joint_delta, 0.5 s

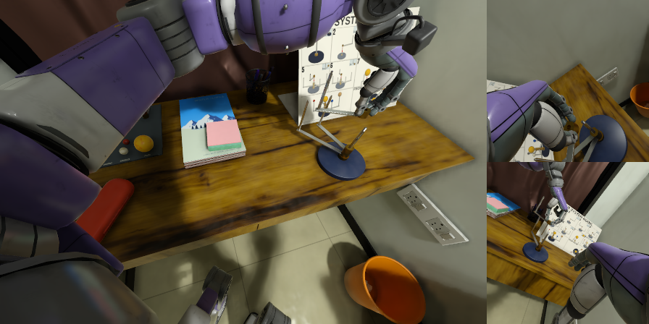R joints 129 111 -83 128 113 -50 -22, 400 -337 201, 21 15 -97, 79 56 26, 96, tips 15 -12 123, 21 106 124, 4 106 125, -13 107 122. L joints 124 23 -77 92 75 -70 26, 578 -44 186, -1 0 -100, -72 69 1, 13, tips 15 -32 124, 24 -59 125, 7 -60 125, -10 -43 56. Torso joints 298. Base. Head 30 55. Camera 182 36 418, 50 29 -82, 50 -87 0

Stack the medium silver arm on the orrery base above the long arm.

R500500499500501501499500 L492455483461472520514487t502480493i498508497m499513494r500500500 B500500500
